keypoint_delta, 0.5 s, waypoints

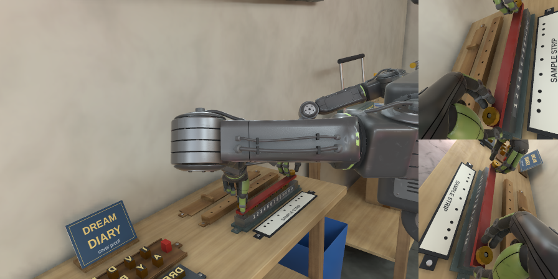R 258 461 1056, -1 100 0, -83 0 -56, 36, tips 15 21 124, 24 72 125, 6 72 125, -10 41 66, -22 39 59. L 60 462 841, 0 100 0, -8 0 -100, 36, tips 15 -21 125, 24 -72 126, 7 -72 125, -10 -40 66, -21 -39 60. Base. Camera 538, -2 29 96, 100 8 0

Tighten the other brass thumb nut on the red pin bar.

R499501499458499525545500475t500499500i500501500m500500500r500500500l500500500 L498500501545499510455499488t500500500i500500500m500499500r500500499l500500500 B499500500
